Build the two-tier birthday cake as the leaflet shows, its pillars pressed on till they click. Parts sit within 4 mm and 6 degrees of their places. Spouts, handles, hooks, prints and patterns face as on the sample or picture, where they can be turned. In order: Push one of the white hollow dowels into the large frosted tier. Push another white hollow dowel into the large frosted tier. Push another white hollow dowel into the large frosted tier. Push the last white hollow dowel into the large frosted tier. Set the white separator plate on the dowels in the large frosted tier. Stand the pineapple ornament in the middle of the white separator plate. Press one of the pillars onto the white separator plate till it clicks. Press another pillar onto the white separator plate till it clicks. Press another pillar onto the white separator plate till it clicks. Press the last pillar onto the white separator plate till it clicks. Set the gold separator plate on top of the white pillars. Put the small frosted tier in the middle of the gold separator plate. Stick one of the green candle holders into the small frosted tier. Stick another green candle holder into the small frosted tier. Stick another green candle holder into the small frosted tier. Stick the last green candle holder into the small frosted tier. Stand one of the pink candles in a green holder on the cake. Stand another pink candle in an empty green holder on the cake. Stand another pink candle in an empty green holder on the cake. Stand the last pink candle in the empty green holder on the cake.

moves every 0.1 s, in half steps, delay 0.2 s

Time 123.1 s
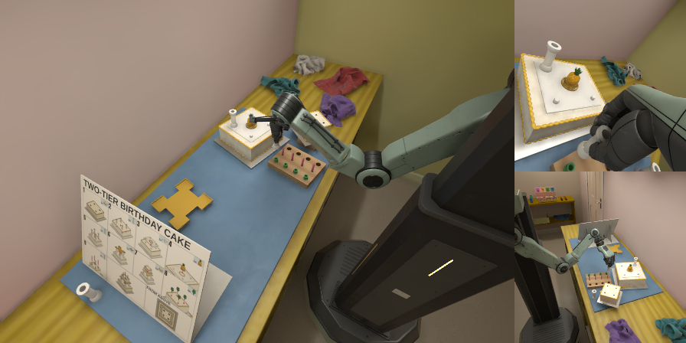C549 R520659431501600505508495600009t519543648i531571650m507570649r487551567e593648379

R481466535514482491500
R476462556514478491500
R474462574514476491500
R474466586511474494500
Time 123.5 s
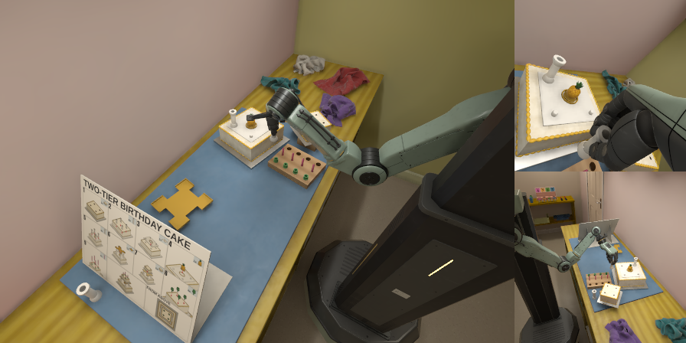C549 R517653437506599514495486599009t519543648i531571650m507570649r487551567e590645380

R478474591508474497500
R479484593504476501500
R476490596501476504500
R471500596495474504500i497483493
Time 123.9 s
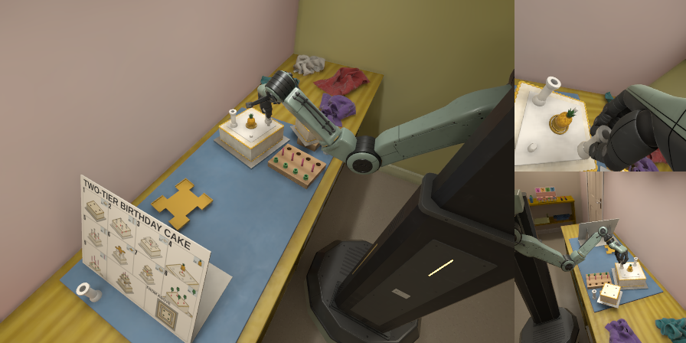C549 R511646457507597522476481595009t519543648i531571650m507570649r487551567e587641388

R465510591489474506500
R460520576486478507500
R460524559483480506500
R465520538485484505500
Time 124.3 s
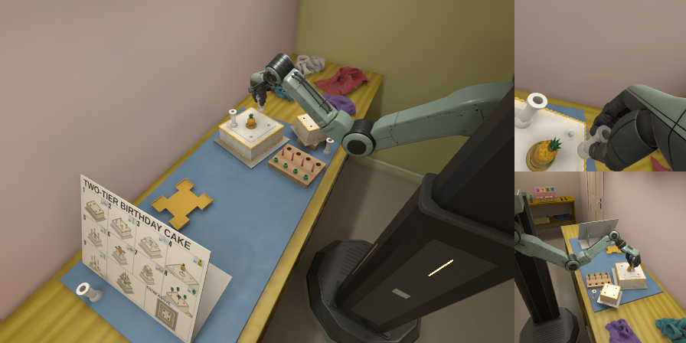C549 R504647477502599517459485590009t519543648i531570650m507570649r487551567e585634401

R472516521487490505500
R480512509491494503500
R489506504495496504500
R494502502
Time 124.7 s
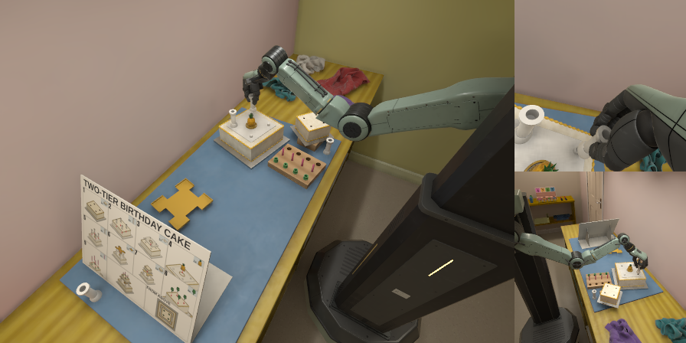C549 R496651484499600506450495586009t519543648i531570650m507570649r487551567e583625410

hold
hold
hold
R501510497501500502500
R502518495499500504500
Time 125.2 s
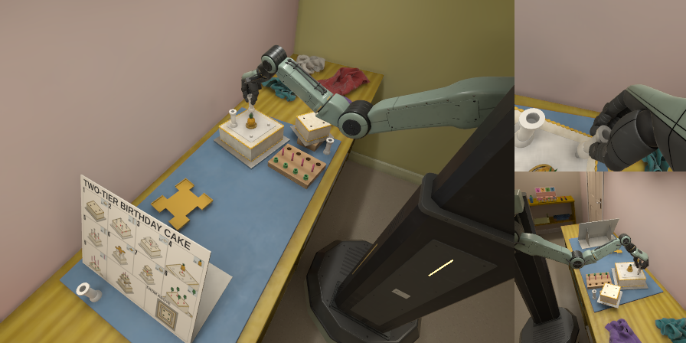C549 R495652484497600504449495586009t519543648i531570650m507570649r487551567e582624411

R502520495
R502518499
R500520500
R500522500
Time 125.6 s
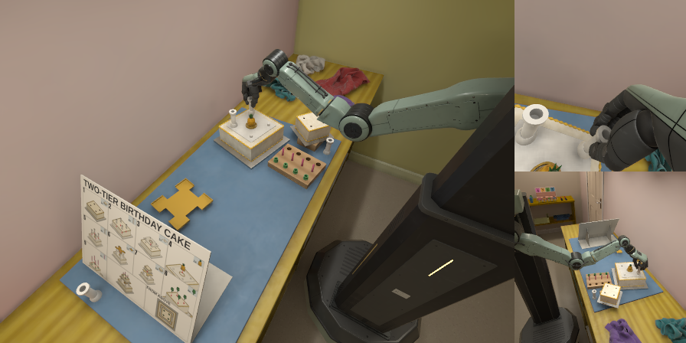C549 R495655484496600504449494586009t519543648i531570650m507570649r487551567e584626411

R500524500
R502532499
R502536499
R502540499t504529488i497486495m500487494
